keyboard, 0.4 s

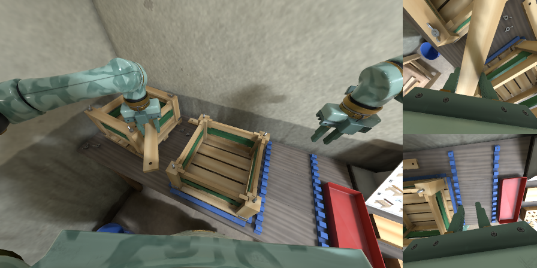R 395 351 269, 0 100 0, 96 0 -27, 26. L -190 380 333, -1 100 0, 97 1 23, 43. Base. Camera 1433, 0 77 64, 100 0 0

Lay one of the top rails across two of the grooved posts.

L> d93 f5 w5 e23 x11
